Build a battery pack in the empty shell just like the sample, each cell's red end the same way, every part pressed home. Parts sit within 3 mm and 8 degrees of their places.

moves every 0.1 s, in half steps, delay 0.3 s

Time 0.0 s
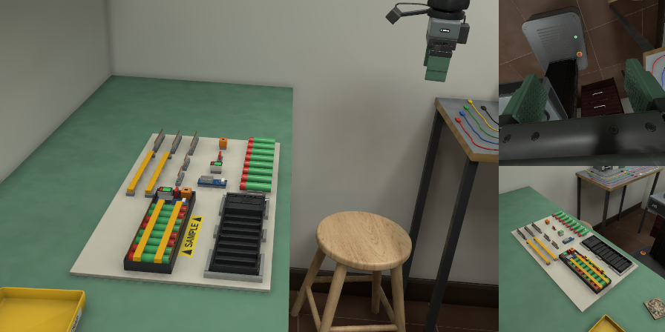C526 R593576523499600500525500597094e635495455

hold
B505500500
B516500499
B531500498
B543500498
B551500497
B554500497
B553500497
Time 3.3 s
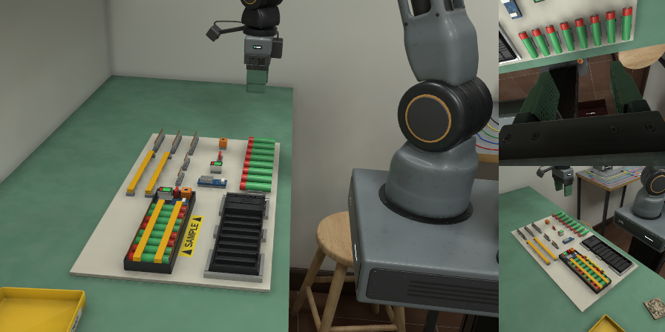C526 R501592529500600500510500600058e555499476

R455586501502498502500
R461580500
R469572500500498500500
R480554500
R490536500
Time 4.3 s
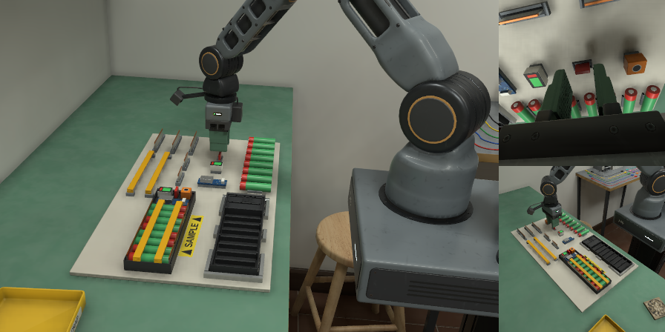C526 R483626529500600500507501600029e531519490

R504524499
R502526498
R500522500
R500514500
hold
hold
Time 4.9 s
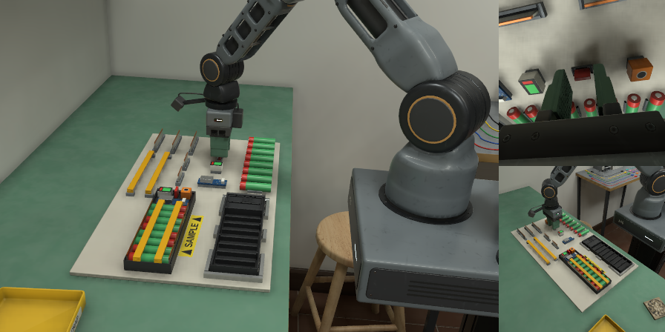C526 R484631529500600499507501600029e530521492

R500498500502502500471
hold
R500500500
hold
hold
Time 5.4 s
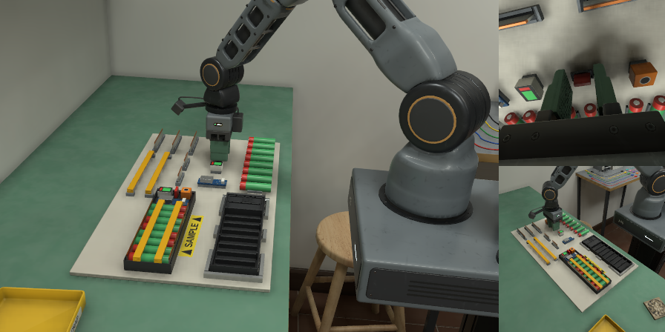C526 R484632529500600500508500600029e530521492

hold
hold
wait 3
R500482498
R502462492
R510452469
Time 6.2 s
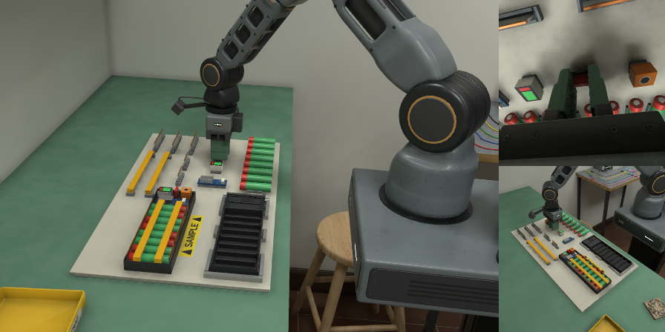C526 R484632529500600500508500600018e530521492

R517452446
R525468423
R530488408498498500500
R530498402
R530500402
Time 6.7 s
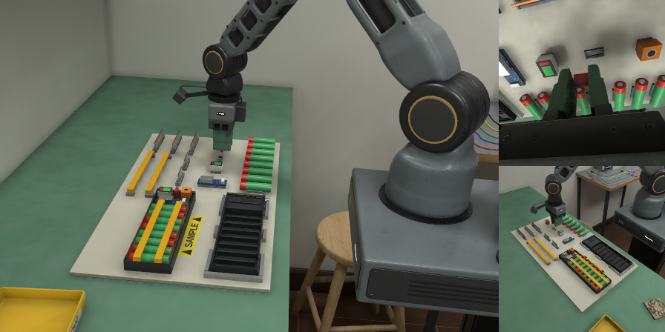C526 R486622520499600501508499600018e536511483

R532500402
R531502404
R528506410
R524514421
R516522450
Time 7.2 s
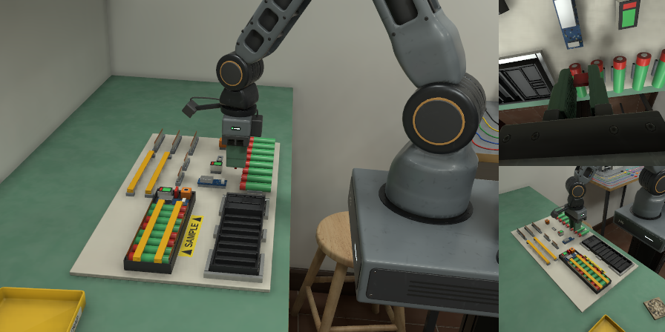C526 R495621493499600500508500600018e542503470

R509526477
hold
R498504498
R498500500
hold
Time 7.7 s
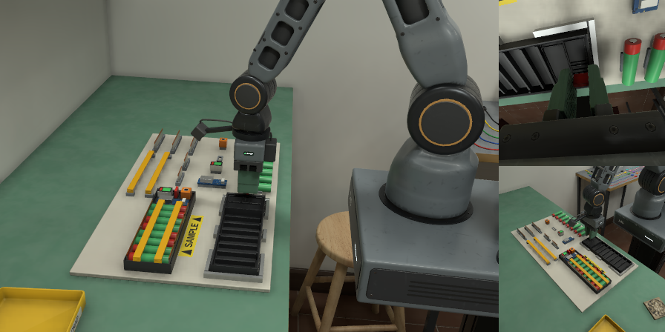C526 R500626479500600500508500600018e541503466

hold
hold
R500504500
R498510500
R498510500
R500508500
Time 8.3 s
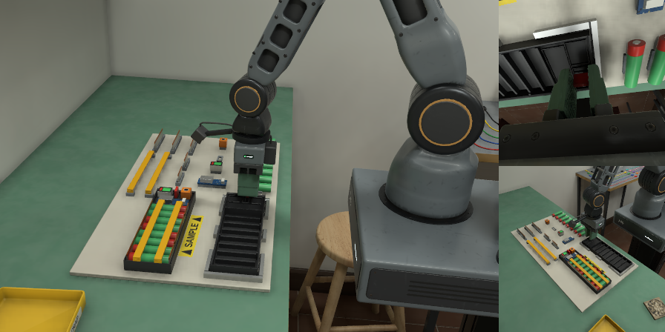C526 R499626478499600500508500600018e540503466

R502506500
R500508500
R500510500
R500514500
R500516500
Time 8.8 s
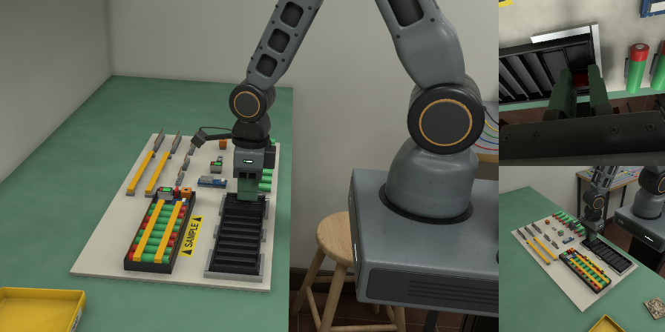C526 R499629478499600500508500600018e538504466

R500518500
hold
R500514500
R502504500
R502496500
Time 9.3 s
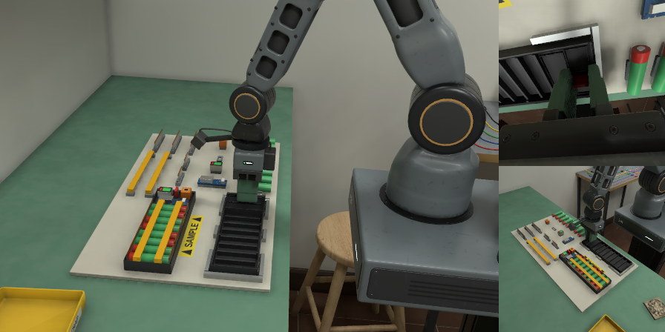C526 R499629478499600500508500600018e537505466

hold
R500496500
hold
hold
hold
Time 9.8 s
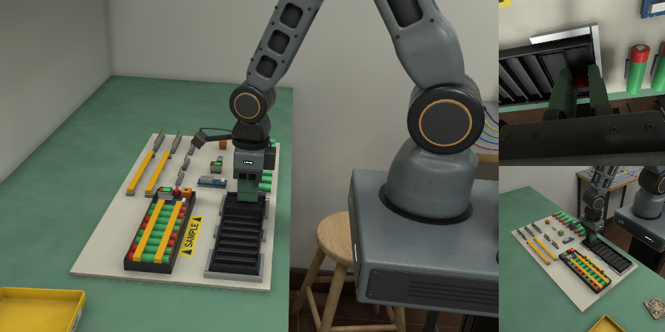C526 R499629478499600500508500600018e538505466

hold
R500500500500500500510
R500500500500500500506
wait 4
R500490500
R500472502
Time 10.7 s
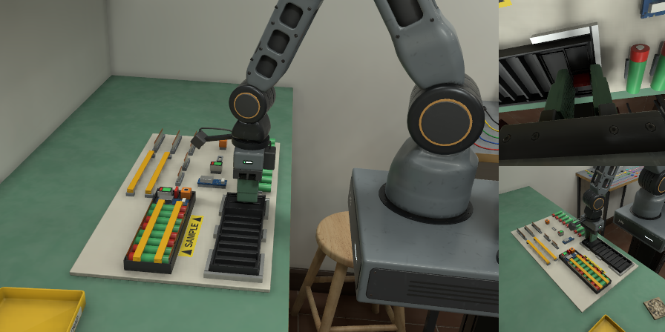C526 R499629478500600500508500600024e538504466

R496466522500500500506
R489472557
R483484584
R481494596
R479500598
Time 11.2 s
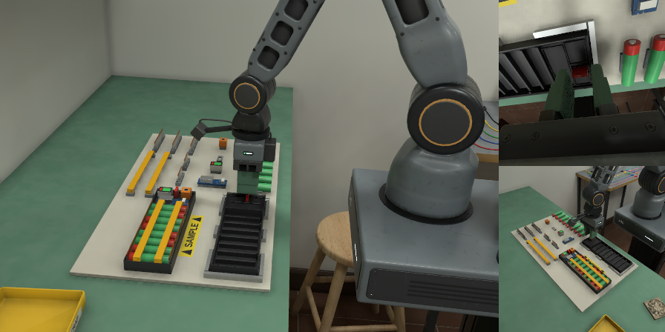C526 R499624480499600500508500600024e542502466

R478502600
R480500602
R480500602
R480502600
R478502602
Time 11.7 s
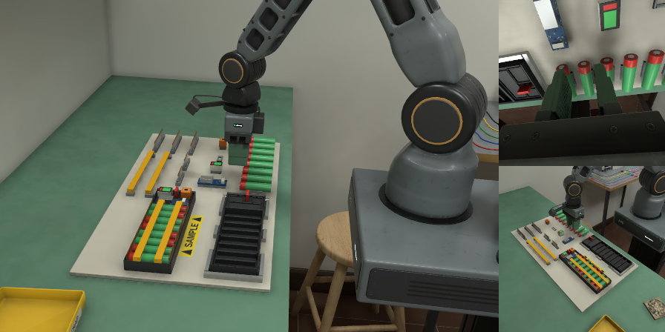C526 R493622509499600499507501600030e539508480

R479502598
R483506588
R486512569
R490520541
R495518517
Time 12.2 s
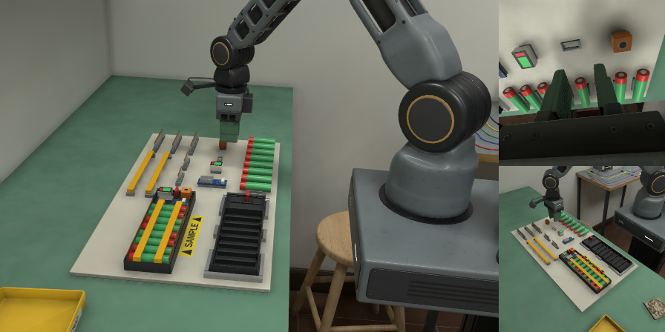C526 R488622534500600499507501600030e536516491

hold
hold
hold
R500512500
R500522500500502500500
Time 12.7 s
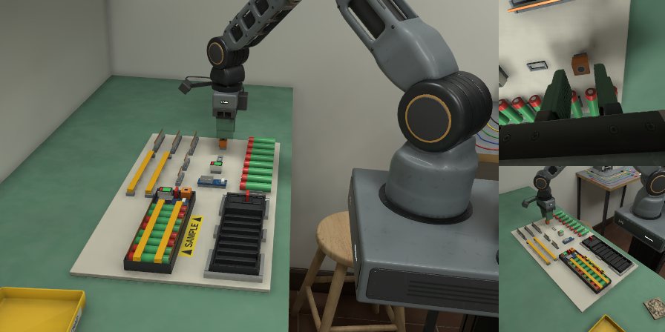C526 R486625544499600500507500600030e533523497

R500524500
R500520500
R500512500
hold
hold
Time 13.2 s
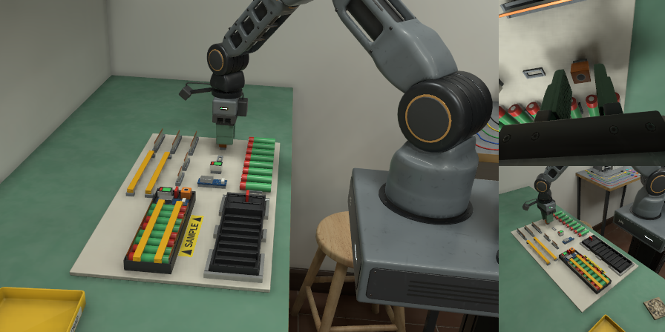C526 R486630544499600500508500600030e532525499

R500500498500500500470
hold
hold
hold
hold
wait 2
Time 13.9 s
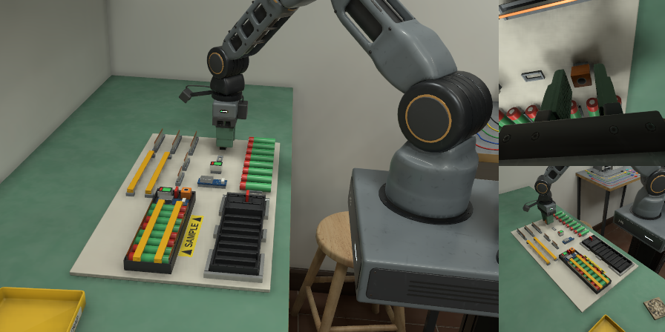C526 R486630544499600500508500600025e532525499

hold
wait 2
R500480498
R504462491
R512458462
R519464432
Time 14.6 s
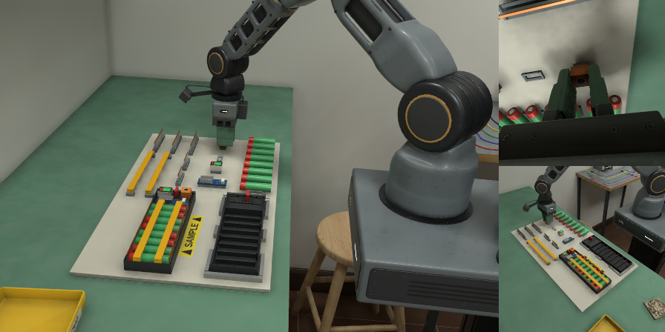C526 R486629544499600500508500600019e532524498

R526478411
R530492400
R530498398
R528500398
R530500398
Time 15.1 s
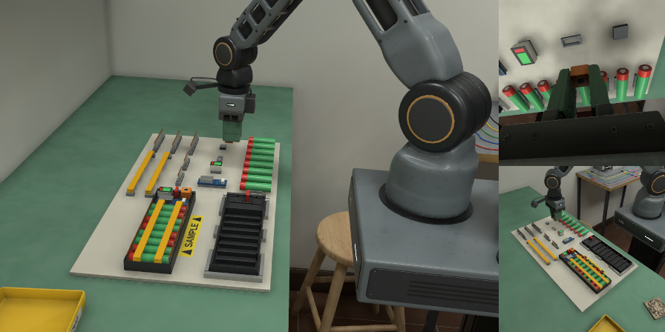C526 R492621525499600500508500600019e538511486

R530500398
R531500396
R530502398
R527506405
R525512417
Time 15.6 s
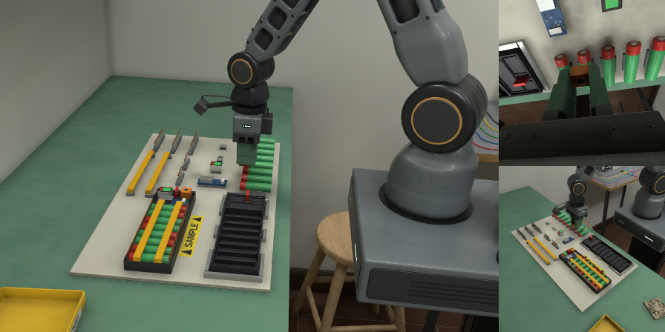C526 R499621499499600501508499600019e543504475

R515522446
R507526475
R502518492
hold
hold
